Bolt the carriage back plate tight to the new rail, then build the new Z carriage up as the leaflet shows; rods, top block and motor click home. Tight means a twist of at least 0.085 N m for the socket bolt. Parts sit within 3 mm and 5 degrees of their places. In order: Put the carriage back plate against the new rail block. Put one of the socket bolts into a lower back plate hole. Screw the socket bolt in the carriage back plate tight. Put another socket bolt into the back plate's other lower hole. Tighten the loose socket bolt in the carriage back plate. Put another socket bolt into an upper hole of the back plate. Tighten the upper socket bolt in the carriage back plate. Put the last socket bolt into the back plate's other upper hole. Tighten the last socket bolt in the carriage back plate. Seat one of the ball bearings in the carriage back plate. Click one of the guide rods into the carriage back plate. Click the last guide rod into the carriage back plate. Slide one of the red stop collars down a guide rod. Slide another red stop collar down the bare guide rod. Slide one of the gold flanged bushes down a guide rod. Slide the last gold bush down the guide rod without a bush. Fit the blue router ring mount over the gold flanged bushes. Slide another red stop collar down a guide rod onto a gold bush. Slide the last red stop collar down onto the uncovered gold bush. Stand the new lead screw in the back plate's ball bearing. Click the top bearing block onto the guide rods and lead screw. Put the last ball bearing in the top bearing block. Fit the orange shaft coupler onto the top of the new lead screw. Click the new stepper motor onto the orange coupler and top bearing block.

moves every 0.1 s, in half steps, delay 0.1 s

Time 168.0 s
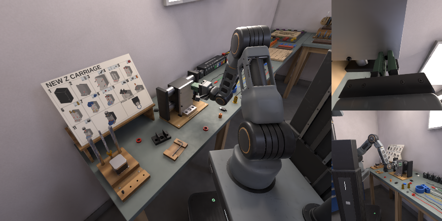C537 R532617459429500570497400497009e567540388

R500500500454500543500
R500500500482500517500
hold
hold
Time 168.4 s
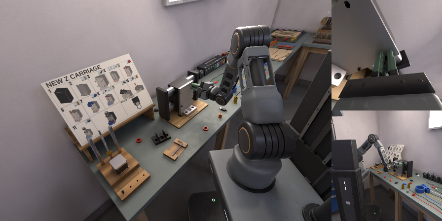C537 R532617459429501570523406524008e567540388

R500500500468500531500
R500500500442500557510
R500500500454500545509
hold
